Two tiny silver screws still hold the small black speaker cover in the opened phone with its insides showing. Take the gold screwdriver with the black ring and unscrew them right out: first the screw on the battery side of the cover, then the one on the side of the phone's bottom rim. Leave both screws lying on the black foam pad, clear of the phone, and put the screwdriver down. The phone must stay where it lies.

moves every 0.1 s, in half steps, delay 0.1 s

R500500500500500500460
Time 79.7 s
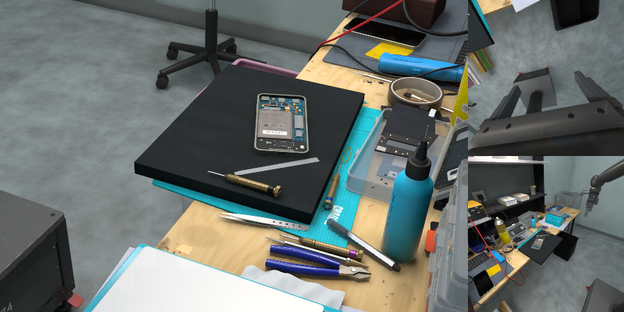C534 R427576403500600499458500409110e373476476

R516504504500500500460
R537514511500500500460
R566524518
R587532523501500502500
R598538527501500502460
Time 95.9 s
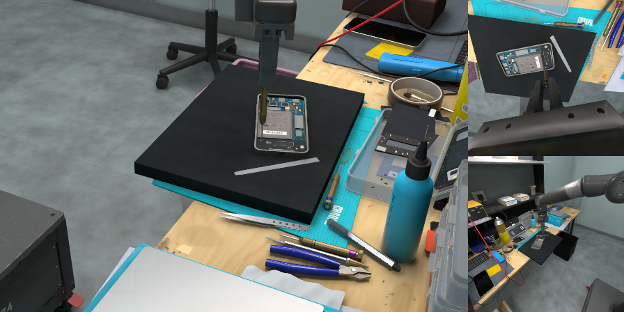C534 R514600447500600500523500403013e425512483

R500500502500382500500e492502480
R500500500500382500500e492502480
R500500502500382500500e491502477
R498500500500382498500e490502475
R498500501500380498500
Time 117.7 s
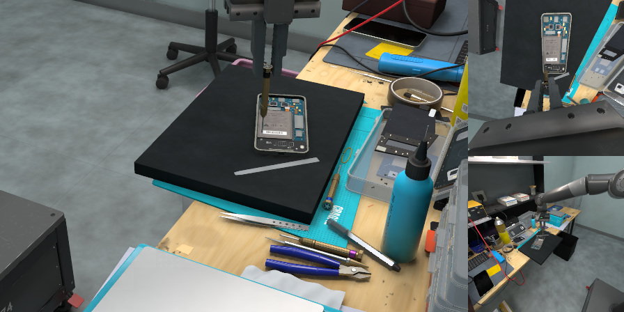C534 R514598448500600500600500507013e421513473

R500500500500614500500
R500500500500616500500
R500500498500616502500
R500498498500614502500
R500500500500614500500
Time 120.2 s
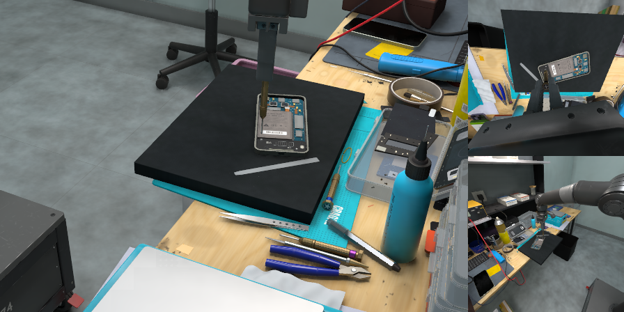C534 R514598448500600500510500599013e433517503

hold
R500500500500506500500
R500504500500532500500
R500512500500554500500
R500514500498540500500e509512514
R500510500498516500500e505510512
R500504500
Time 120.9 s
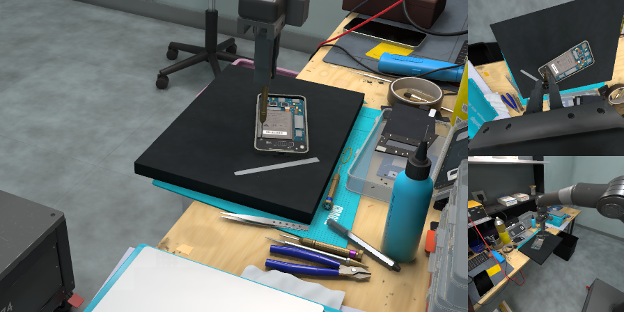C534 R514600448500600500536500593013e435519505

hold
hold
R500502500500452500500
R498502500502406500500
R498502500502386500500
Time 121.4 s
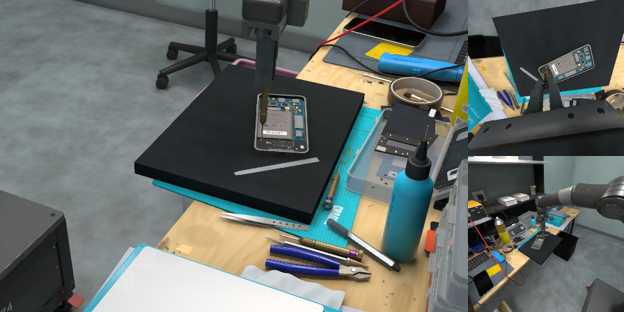C534 R514600448500600499516501599013e435518505

R498502500502384499500
R500502500500384498500
R500502498500386500500
R500502498500386500500
R499502498502386500500
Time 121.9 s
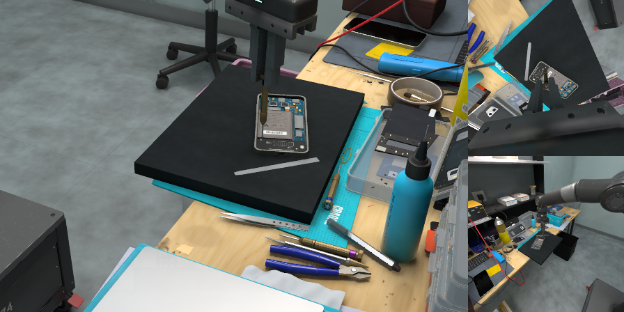C534 R514600447500600499416500554013e431515497

R500502498502386500500
R500502500500386500500
R500502500500386498500
R500502498502388499500
R502502499502388500500
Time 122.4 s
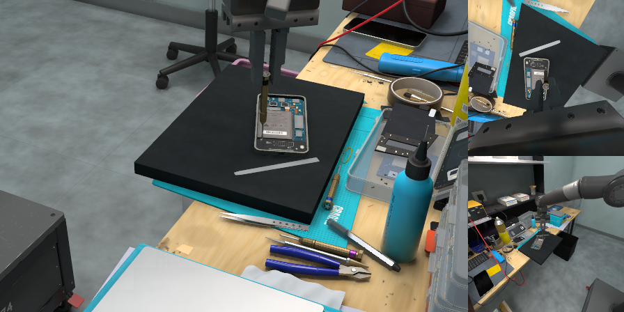C534 R514600447500600500407500463013e428513491

R502502500500386500500
R501502502500386500500
R500502500500386500500
R500502500500386500500
R500502500500386498500
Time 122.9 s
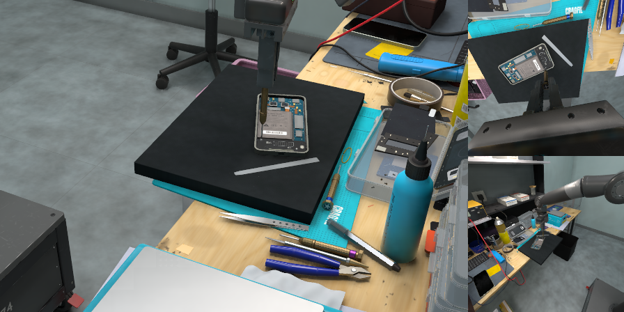C534 R514600447500600500486500401013e426513484

R500502502500386498500
R500502502500386500500
R500502502500386500500
R500502500500386500500
R500502500500388500500
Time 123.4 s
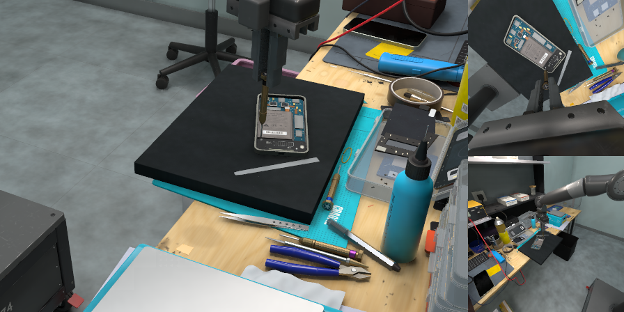C534 R514600448500600500585500448013e423513476

R498502500500388498500
R498502501502386499500e491502479
R498500500500386500500
R498500500500386500500
R498500500500386498500
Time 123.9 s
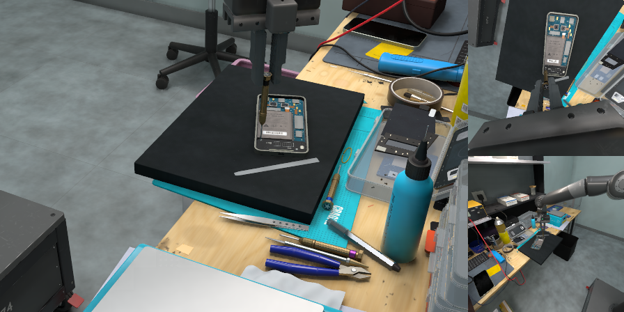C534 R514600448500600500588500548013e420514470

R498500500500386498500
R498498500500394500500
R498490500500434500500
R500482500500476500500
R502484500
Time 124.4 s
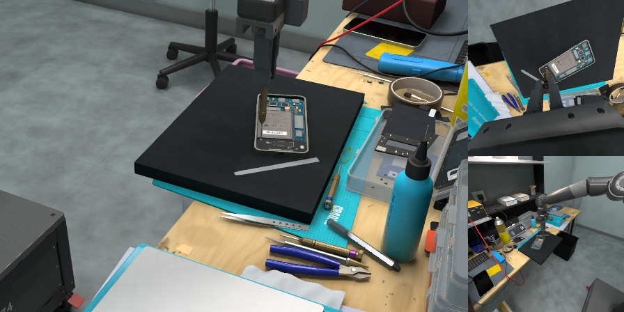C534 R513599447500600500534500594013e418516466

R500494500
hold
hold
R506500499500550500500
R511502496500598500500
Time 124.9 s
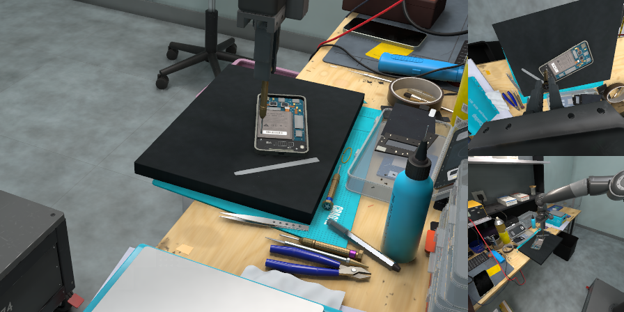C534 R514598447500600500547500588013e419515467

R514500495500618500500
R512500495500618502500
R512500495500618502500
R509502496500620500500
R510500494500620500500
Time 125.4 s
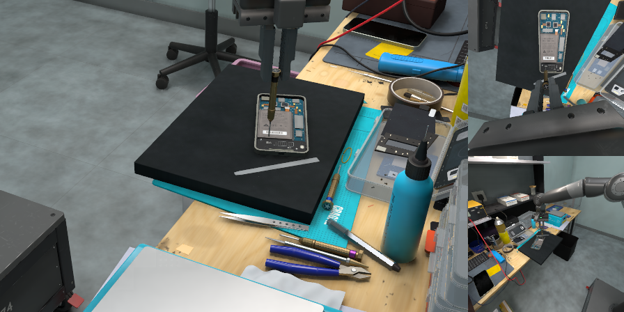C534 R517598446500600500599500510013e423517472

R512498495500620502500
R512500495500620502500
R510498494500618500500
R508500494500618500500
R509500496500620502500
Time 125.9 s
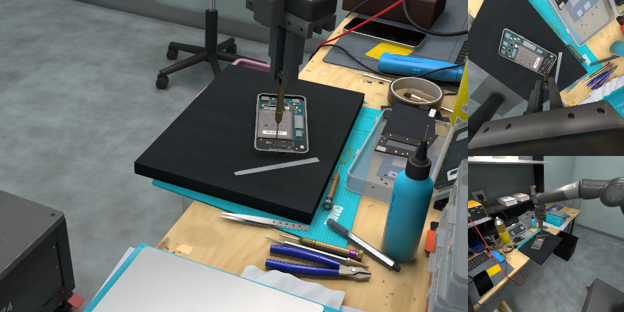C534 R520598445500600500544500410013e428519479

R509500496500620502500
R509500496500620500500
R509500496500620500500
R509500496500620502500
R509500496500620502500
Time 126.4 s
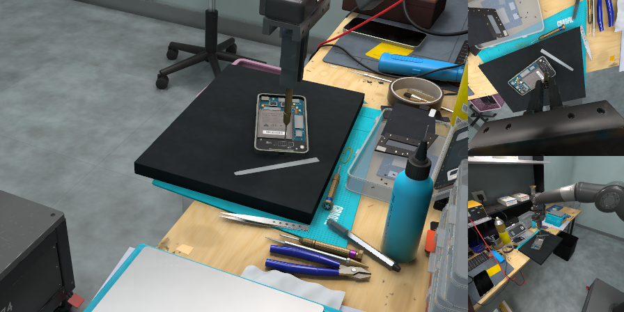C534 R523598444500600500439500421013e432524483

R509498496500620500500
R509500496500618500500
R509500496500618500500
R509500498500620502500
R508498500500620502500
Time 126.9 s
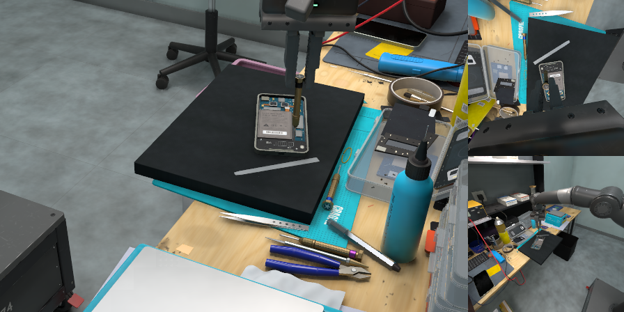C534 R525598443500600500400500508013e434528485

R504502499500620500500
R500500498498620500500
R501500502500620502500
R501500502500612502500
R500500500500570500500
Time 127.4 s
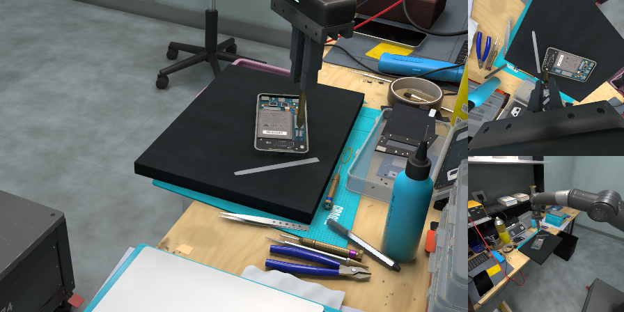C534 R526598443500600500462500593013e437531488

R500498500500526500500
hold
hold
R500504500
R500510500
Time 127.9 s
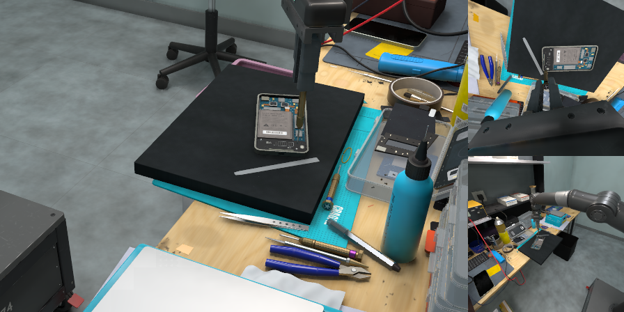C534 R526598443500600500482500598013e437531489

R500512500
R500508500
R500506500
hold
hold
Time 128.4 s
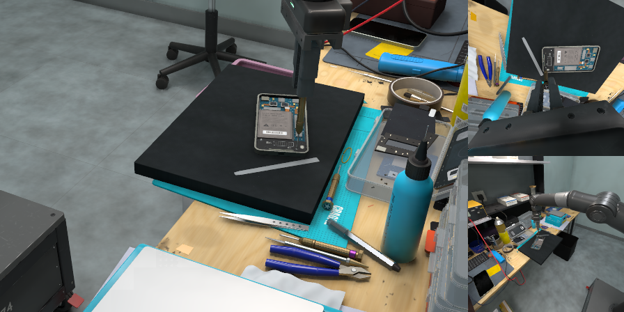C534 R526600443500600500482500598013e437532489

R498502500500452500500
R498502500500404498500
R498502500500382498500
R500502498500382500500
R500502498500382500500
